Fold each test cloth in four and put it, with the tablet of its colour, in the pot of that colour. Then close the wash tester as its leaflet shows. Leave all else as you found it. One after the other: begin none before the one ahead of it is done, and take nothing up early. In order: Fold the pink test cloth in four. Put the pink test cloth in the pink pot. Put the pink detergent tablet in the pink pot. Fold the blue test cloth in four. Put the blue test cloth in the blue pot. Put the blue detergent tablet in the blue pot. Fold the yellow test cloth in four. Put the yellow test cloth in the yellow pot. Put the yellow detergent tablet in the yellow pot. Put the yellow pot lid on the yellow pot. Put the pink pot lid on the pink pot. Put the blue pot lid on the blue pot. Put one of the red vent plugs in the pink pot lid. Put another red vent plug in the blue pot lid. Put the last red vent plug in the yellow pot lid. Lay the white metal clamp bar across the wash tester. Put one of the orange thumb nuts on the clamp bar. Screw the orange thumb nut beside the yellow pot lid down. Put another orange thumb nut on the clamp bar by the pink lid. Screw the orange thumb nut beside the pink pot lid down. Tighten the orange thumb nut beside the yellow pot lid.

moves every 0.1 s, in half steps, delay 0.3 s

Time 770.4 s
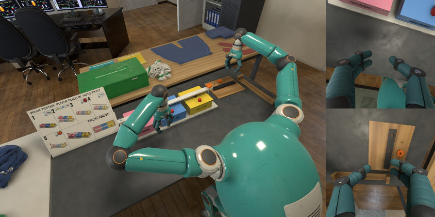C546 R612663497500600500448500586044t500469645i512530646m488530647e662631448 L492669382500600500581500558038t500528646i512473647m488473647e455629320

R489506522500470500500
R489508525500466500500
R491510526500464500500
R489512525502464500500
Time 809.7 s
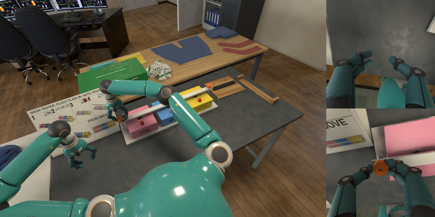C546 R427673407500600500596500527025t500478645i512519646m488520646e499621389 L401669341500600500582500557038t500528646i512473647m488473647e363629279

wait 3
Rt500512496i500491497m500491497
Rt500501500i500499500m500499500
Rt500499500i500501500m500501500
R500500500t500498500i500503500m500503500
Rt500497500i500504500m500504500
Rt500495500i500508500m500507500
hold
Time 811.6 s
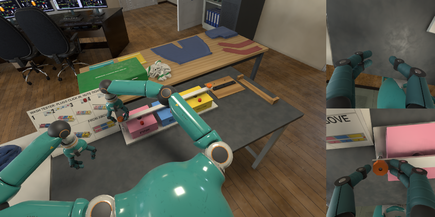C546 R427673407500600500584500554042t500470646i512529646m488529646e499622390 L401669341500600500582500557038t500528646i512473647m488473647e363629279

R500500500500396500500
R500500500500396502500
R500500500500396502500e502506506
R500500500500396500500
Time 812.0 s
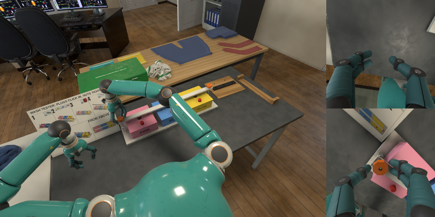C546 R427673407500600500521500598042t500470646i512529646m488529646e499624391 L401669341500600500582500557038t500528646i512473647m488473647e363629279

R500500498500396500500
R500502500500396500500e500510504
R500500502500396500500
R500498500500396500500
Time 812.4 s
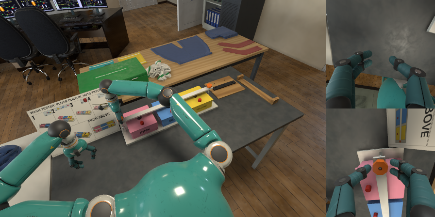C546 R427673407500600500446500584042t500470646i512529646m488529646e500626392 L401669341500600500582500557038t500528646i512473647m488473647e363629279

R500500498500396500500e500504502
R500500500500396500500
R500500500500396500500
R500502500500396500500e498506502
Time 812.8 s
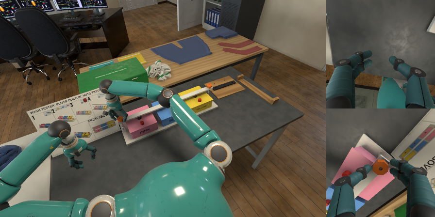C546 R427673407500600500402500521042t500470646i512529646m488529646e499628393 L401669341500600500582500557038t500528646i512473647m488473647e363629279

R500500500500396500500
R500498500500396500500
R500500500500396500500
R500500500500396500500e498500500
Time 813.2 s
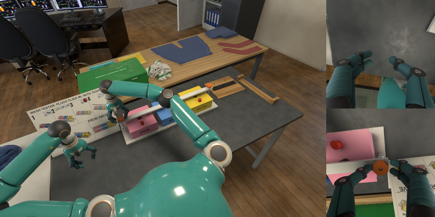C546 R427673407500600500416500446042t500470646i512529646m488529646e499629393 L401669341500600500582500557038t500528646i512473647m488473647e363629279

R500500500500396500500
R500498500500396500500
R500502500500396500500
R500500500500396500500e502500500
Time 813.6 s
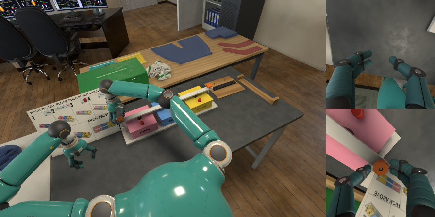C546 R427673407500600500479500402042t500470646i512529646m488529646e499630393 L401669341500600500582500557038t500528646i512473647m488473647e363629279

R500500500498396500500
R500498500498396500500
R500502500500414500500
R500502500500456500500
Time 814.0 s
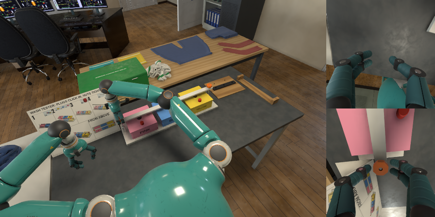C546 R427673407500600500554500416042t500470646i512529646m488529646e499632394 L401669341500600500582500557038t500528646i512473647m488473647e363629279

R500500500
hold
Rt500506499i500495500m500495500
hold
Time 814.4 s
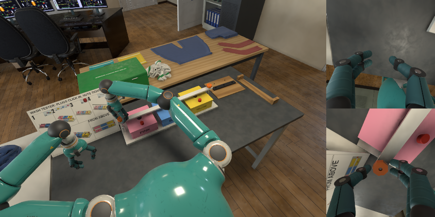C546 R427673407501600500587499451042t500470646i512529646m488529646e498633394 L401669341500600500582500557038t500528646i512473647m488473647e363629279

Rt500506500i500495500
Rt500505500i500495500m500495500
Rt500499500i500495500
Ri500495500m500496500
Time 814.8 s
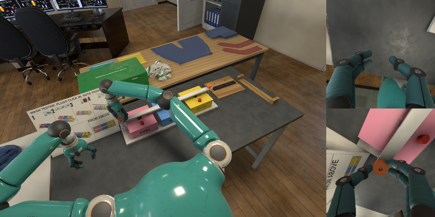C546 R427673407500600500587499451033t500475645i512524646m488524646e498633394 L401669341500600500582500557038t500528646i512473647m488473647e363629279

Rt500502500i500499500m500499500
Rt500510497i500495498m500495498
Rt500518494i500489496m500489496
Rt500523491i500484494m500484494
R500500500500518500500t500521492
R500498500500560500500e502492498
